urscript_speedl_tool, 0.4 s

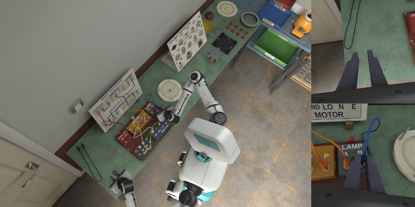R 86 1744 699, -42 70 57, 81 0 59, 11. L -183 1613 191, -40 86 31, 63 0 78, 20. Base. Camera 1825, 4 92 39, 100 -5 0

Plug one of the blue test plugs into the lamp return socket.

speedl(in_tool([-0.013, 0.000, 0.011, 0.00, 0.00, 0.00]), a=5) # right
rq_move(254) # right
speedl(in_tool([0.000, 0.000, 0.000, 0.00, 0.00, 0.00]), a=5) # left
rq_move(214) # left
set_base([0.000, 0.000, 0.000])
